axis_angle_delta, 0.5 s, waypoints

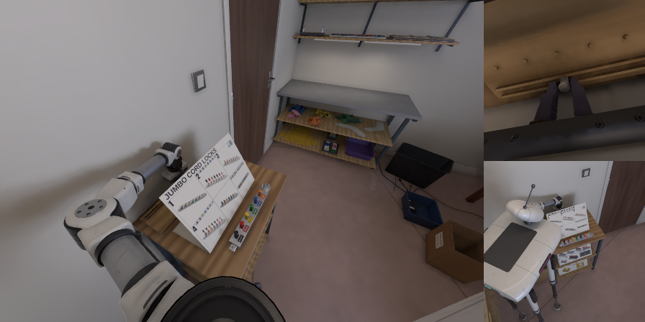R 867 157 40, 11 13 -99, -73 68 1, 21. Base. Camera 251 -21 681, 72 -19 -66, -25 -97 0

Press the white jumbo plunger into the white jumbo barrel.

position: 0.0 0.0 2.3; rotation: -0.08 -0.34 0.94 0.6; gripper: 0.0
base: 0.0 0.0 0.0
